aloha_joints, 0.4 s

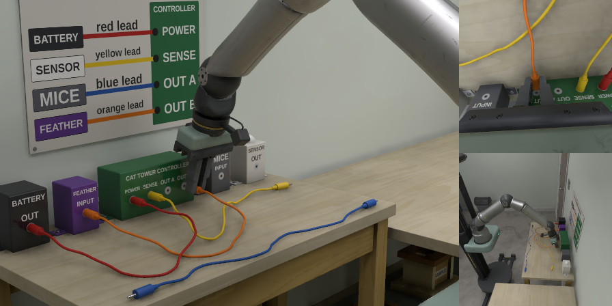R joints 3 48 -5 79 10 36 -12, 719 -61 43, 30 0 -96, 0 100 0, 12. Torso joints 468. Base. Camera -251 847 419, 68 -70 -23, -72 -70 0
[0.044, 0.838, -0.090, 1.387, 0.170, 0.625, -0.217, 0.11, 0.468, 0.000, 0.000, 0.000]

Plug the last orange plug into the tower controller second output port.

[0.038, 0.863, -0.097, 1.339, 0.165, 0.646, -0.207, 0.00, 0.468, 0.000, 0.000, 0.000]
